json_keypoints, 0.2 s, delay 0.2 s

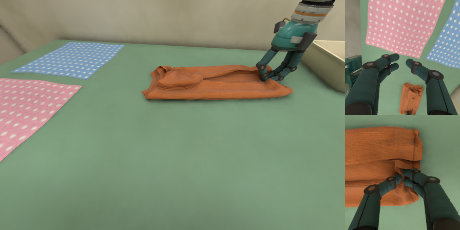R 536 -302 17, 1 0 -100, 3 -100 0, 1, tips 0 -9 143, 12 9 145, -12 9 144. L 404 356 201, 0 0 -100, 100 7 0, 14, tips 0 16 146, 12 -15 147, -12 -15 147. Base. Head 0 49. Camera 186 0 235, 66 0 -75, 0 -100 0
{"right": {"points": [535.3, -301.3, 137.2, 536.0, -291.2, 17.2, 536.5, -311.9, 17.3], "thumb": [0.0, -9.0, 143.5], "index": [11.5, 8.5, 145.3], "middle": [-11.5, 9.0, 144.2]}, "left": {"points": [403.2, 356.1, 321.3, 420.5, 357.0, 201.4, 386.7, 354.7, 201.2], "thumb": [0.0, 15.9, 145.5], "index": [11.5, -14.8, 147.0], "middle": [-11.5, -15.4, 146.6]}, "base": [0.0, 0.0, 0.000], "head": [0.001, 0.851]}

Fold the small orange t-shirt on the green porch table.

{"right": {"points": [534.5, -299.1, 149.2, 535.0, -288.8, 29.2, 535.6, -309.1, 29.2], "thumb": [0.0, 9.0, 134.0], "index": [11.5, -5.9, 138.8], "middle": [-11.5, -4.5, 138.7]}, "left": {"points": [403.6, 356.0, 321.2, 420.6, 357.0, 201.3, 387.3, 354.7, 201.2], "index": [11.5, -14.7, 147.0], "middle": [-11.5, -15.5, 146.7]}, "base": [0.0, -0.2, 0.000]}
